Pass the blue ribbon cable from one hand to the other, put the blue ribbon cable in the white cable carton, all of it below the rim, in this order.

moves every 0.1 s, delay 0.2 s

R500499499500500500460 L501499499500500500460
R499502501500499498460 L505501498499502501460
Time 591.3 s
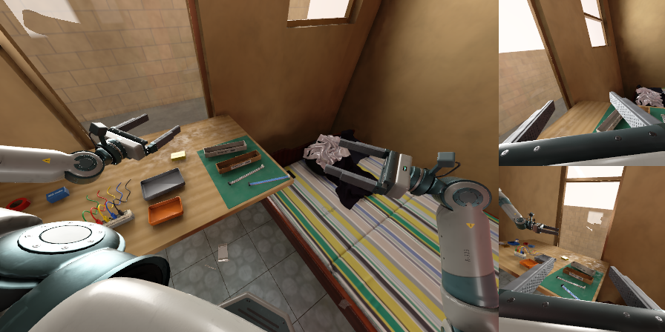C544 R564580349420507560559497580128e622631244 L423577390536507593592513463128e347522282

R497507505499496495460 L513505498498506502460
R494515510498493491460 L525511497497511504460
R491521515497490487460 L536516496495516506462
R489527519497487484480 L544520495494520507500
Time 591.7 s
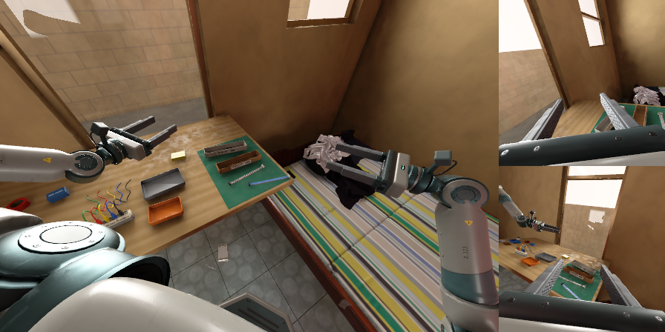C544 R563582350419510558558496582071e622630246 L425578390539509591590514460071e347522282

R488529521497486482500 L548521494493522508500
R488530521496485482500 L549522494492523508500
R488530521496486481500 L549522493492523508500
R489530521496486481500 L548522493492523508500
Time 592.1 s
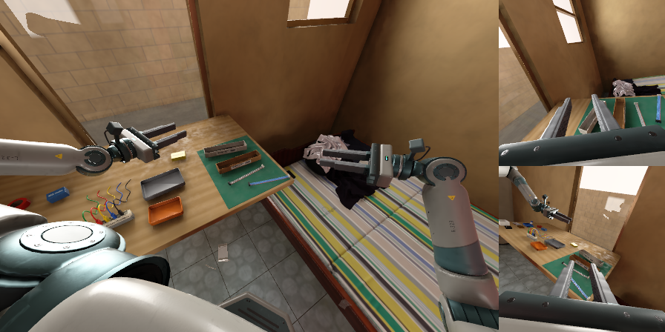C544 R559590356415526545544490589036e624623255 L439585389557518580578517440048e347525287

R489530521497486481500 L548522493493523508500
R490528520497486482500 L544521493493522508500
R491525518497488484500 L540520493494520508500
R492523516497489485500 L536517493494518507500
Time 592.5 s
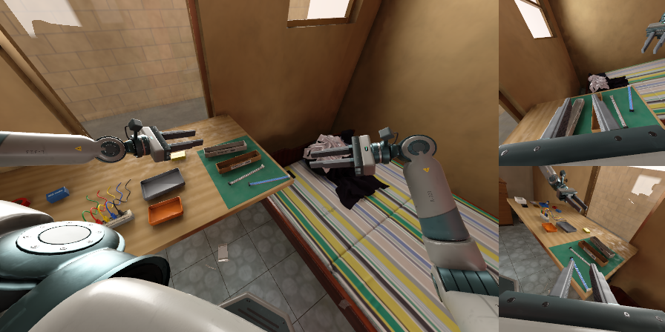C544 R555601364416545529526487596036e623614269 L455592387573530561559517421048e347533294

R492523517497489485500 L538517493494518507500
R493526519497488483500 L541518492493520507500
R492528521497487482500 L545521492493522507500
R492529522496486481500 L545522492493523508500
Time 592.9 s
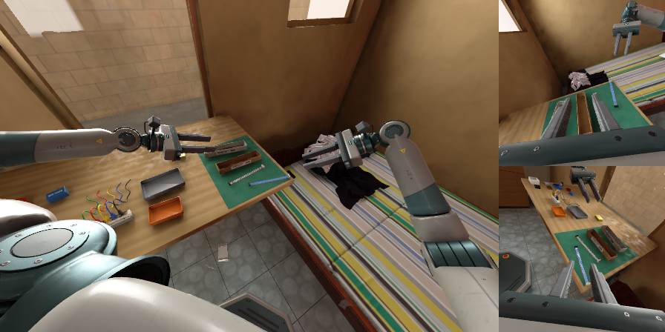C544 R553609370421560516510487599036e619605281 L467599385581540542539515409048e349546303

R491529522496486481500 L545522491493523508500
R492528522497486481500 L544521491493523508500
R492527521497486481500 L543520491493522508500
R494526520497486482500 L541519491493521508500
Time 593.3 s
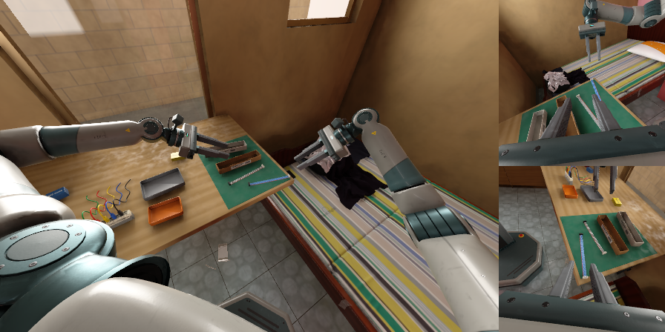C544 R550619377434575501492492599036e610594294 L481606382585550517513510401048e356555318

R495521517498488484500 L535516493494518507500e538518543
R497516513499491487500 L527513494495514505500
R498509507 L517508495497509504500
hold
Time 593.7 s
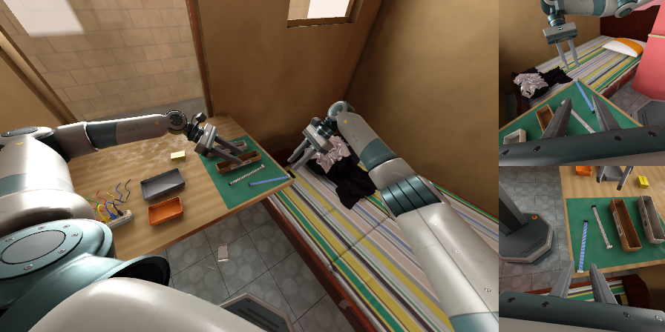C544 R547627384450586489476498597036e596582306 L494613380582557493490502401048e369564334

hold
R500499498500500499500
hold
hold
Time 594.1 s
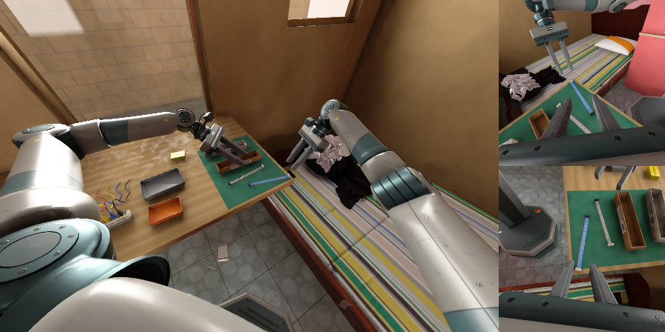C544 R547629385454588487473500596036e590578310 L497614379580559487484500401048e374565339

hold
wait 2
R501498497 L501498498
hold
R501498497 L501498498
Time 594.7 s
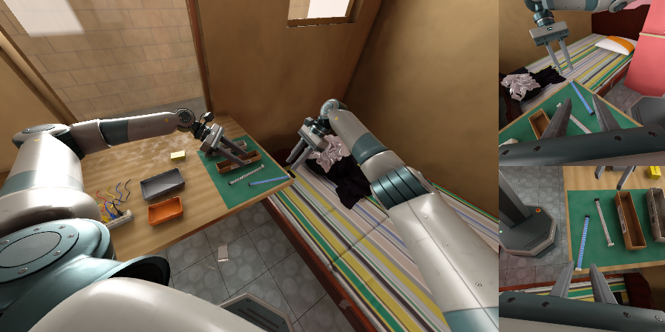C544 R547629385455588487473500596036e590578310 L497614379580559487484500401048e374565339

L501498498
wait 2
R499508497501501499500
R498518495501501498500
R498528494502502496500
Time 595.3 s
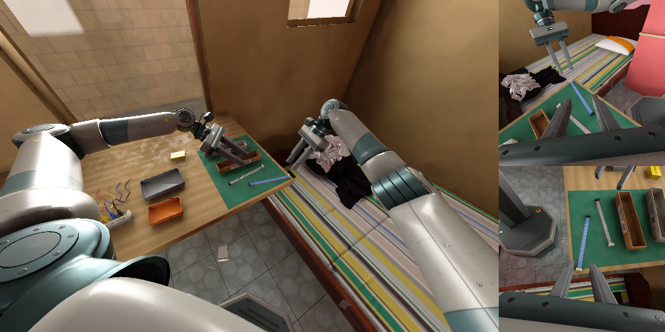C544 R547629385455588487473500596036e591578310 L497614379580559487484500401048e374565339

R498532494502502496500
R498530494502502496500
R498524495501501497500
R499518496
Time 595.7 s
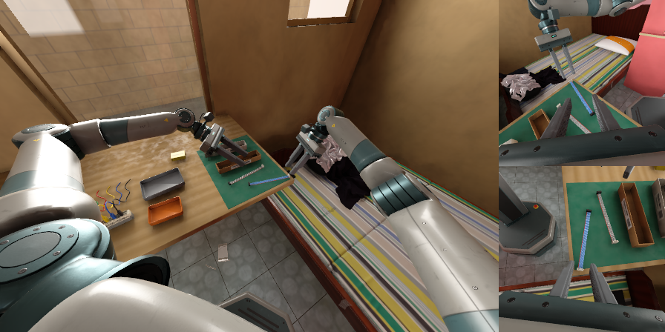C544 R546636384458590489474500597036e592583308 L497614379580559487484500401048e374565339

R500513498
R500508498
hold
hold
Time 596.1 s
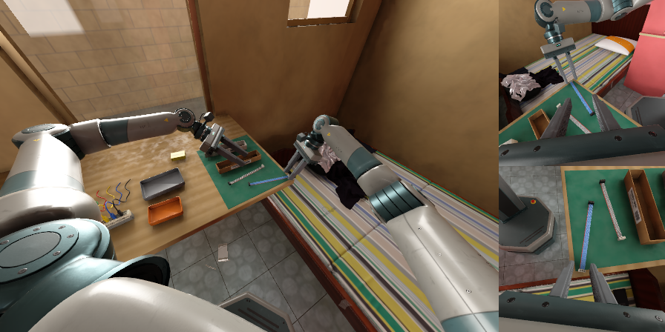C544 R546644383460591490475500597036e592587306 L497614379580559487484500401048e374565339

hold
R501499499500500500478
hold
hold
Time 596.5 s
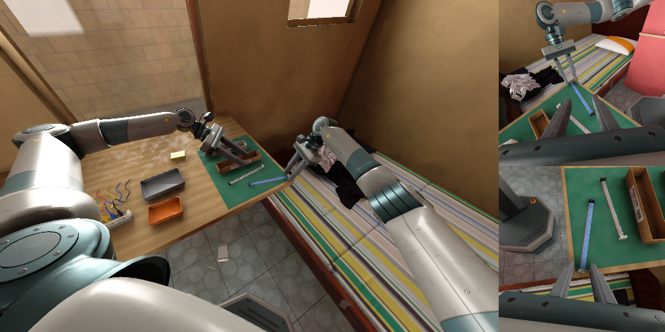C544 R546645383460591490475500597036e592587306 L497614379580559487484500401048e374565339

hold
R499498498
R492491496e495501500
R482482493
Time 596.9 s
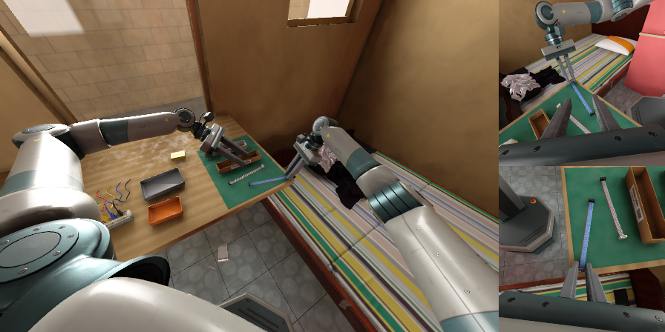C544 R546645383460591490475500597017e591587306 L497614379580559487484500401048e374565339

R469470490
R459462488
R452455487
R450453486500500500500
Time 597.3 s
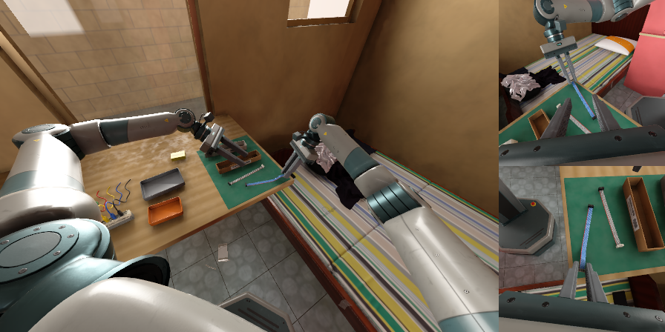C544 R540639381460591490475500597017e591588306 L497614379580559487484500401048e374565339

R449452485
R450451485
R449451485e479476512
R451451485e480468514
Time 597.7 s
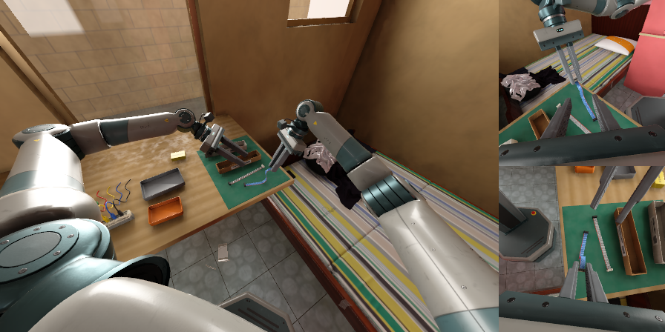C544 R523624378461592491475499597017e587584309 L497614379580559487484500401048e374565339

R458449487500501500500e484460514
R468446490500503500500e489458511
R482443494500505501500e494459509
R494444497500508501500e504456505
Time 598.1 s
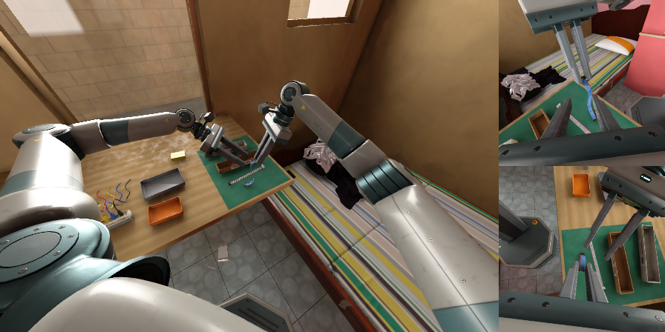C544 R508609374461592491476500597017e582575313 L497614379580559487484500401048e375565339

R505450500500511501500e509461503
R511460502500514501500
R517475504500518501500
R520487506500520501500
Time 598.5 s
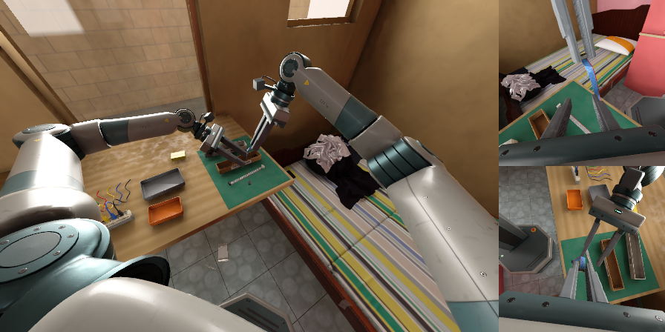C544 R506591373460592494485500599017e582561315 L498614379580559487484500401048e375565339

R523495507500522500500
R522498507500521500500 L502500499
R520499506500519500500 L508506498
R518499505500516501500 L515513496500501500500
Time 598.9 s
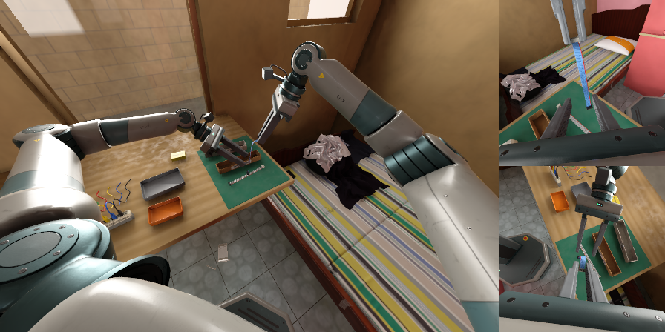C544 R512587376460591504508500600017e589558313 L497614379580559487484500401048e374565339

R514499504500513501500 L522519495
R512499502500510500500 L525523496
R508499501500507500500 L527524496501501499500
L526524495
